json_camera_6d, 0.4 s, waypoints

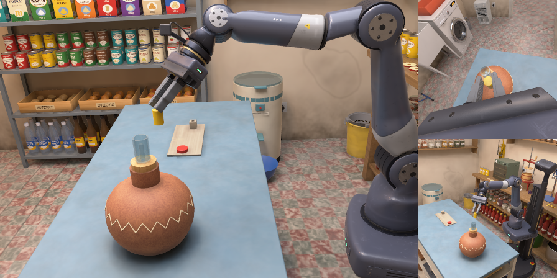R -112 -77 832, -60 80 -3, -50 -35 79, 22. Base. Camera 1426, -5 -90 -44
{"arm": {"position": [-0.112, -0.077, 0.832], "rotation": [-0.621, -0.486, -0.615, -0.503, -0.353, 0.788], "gripper": 0.022}, "base": [0.000, 0.000, 0.000]}

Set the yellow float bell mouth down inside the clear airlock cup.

{"arm": {"position": [-0.138, -0.062, 0.811], "rotation": [-0.622, -0.486, -0.615, -0.504, -0.353, 0.788], "gripper": 0.010}, "base": [0.000, 0.000, 0.000]}
